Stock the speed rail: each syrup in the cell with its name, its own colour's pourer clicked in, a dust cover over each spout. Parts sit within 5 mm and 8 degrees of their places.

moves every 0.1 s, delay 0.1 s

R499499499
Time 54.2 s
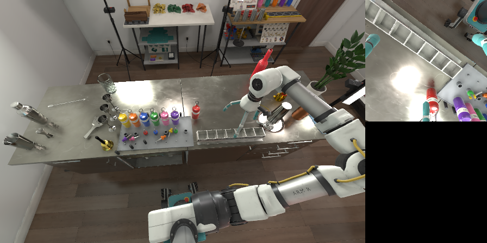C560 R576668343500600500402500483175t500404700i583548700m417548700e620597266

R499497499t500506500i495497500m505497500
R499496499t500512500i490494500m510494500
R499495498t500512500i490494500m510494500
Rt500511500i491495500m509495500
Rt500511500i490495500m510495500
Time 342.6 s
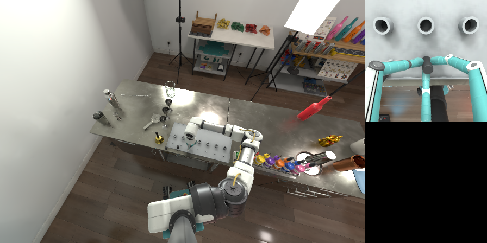C560 R514778346500600500570500429012t500489699i513508699m490506699e599690324

R500464499
R500448499500499500500i490494496e508476504
R504438498
R511434496
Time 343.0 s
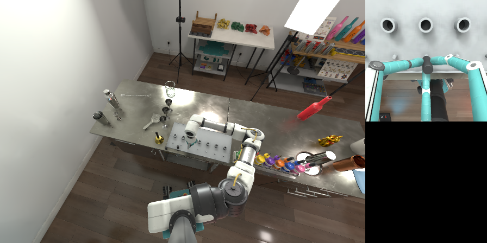C560 R514769346500600500570500429012t500489699i513508699m490506699e600686325

R523438493i489494496m511495496
R535444489t500509497i488493495m512494495
R547453487i486492495m513494495
R555462485t500510496i486491494m514493494
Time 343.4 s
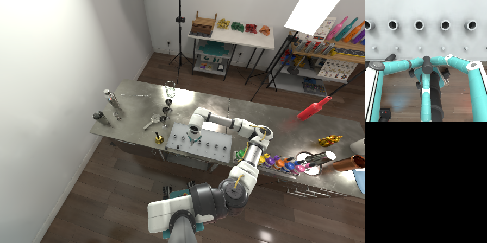C560 R521748345499600500571501429012t500489699i512508699m490506699e607676323

R560470484t500509497i487492495m512494496
R562474483t500507497i488493495m511495496
R563476483t500506498i490495496m509496497
R562476483i489494496
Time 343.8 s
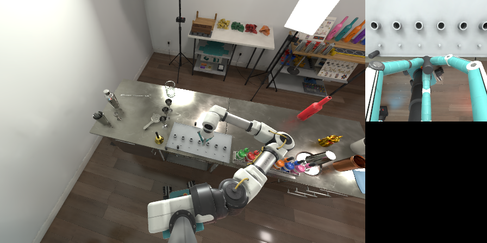C560 R540737340499600500571501429012t500489699i513507699m490506699e623668308

R562477483
R562477483
R563477483
R563476483
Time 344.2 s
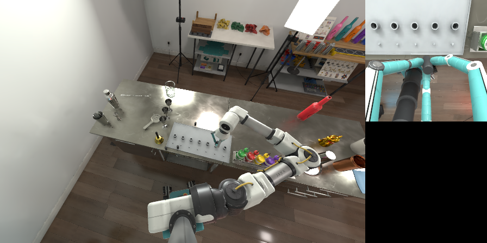C560 R561729335499600500571501429012t500489699i513508699m490506699e635660286

R563476483
R563477483e510480432
R562477484e506485436
R562476484
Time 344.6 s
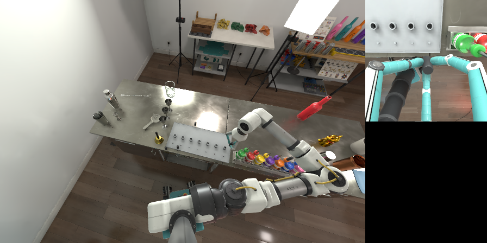C560 R583722330499600500571500429012t500489699i513508699m490506699e641651263

R563476483
R563477483
R563477483
R563477483e495495460
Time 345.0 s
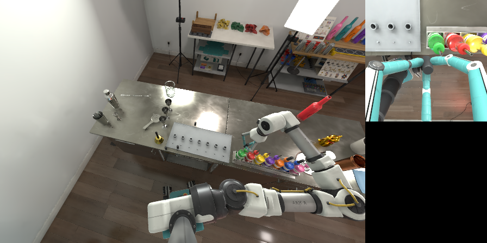C560 R604714325499600500571500429012t500489699i513508699m490506699e641647244

R563476483
R563476484
R563477484500500499500
R563477484
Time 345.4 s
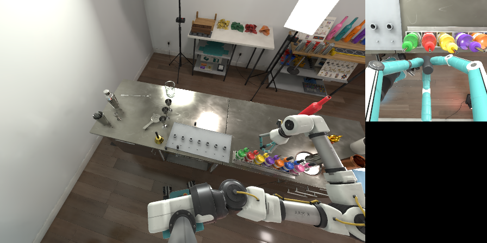C560 R626707320499600500571501429012t500489699i513508699m490506699e639645232

R560483484e497499488
R556491485
R548505487
R538521490
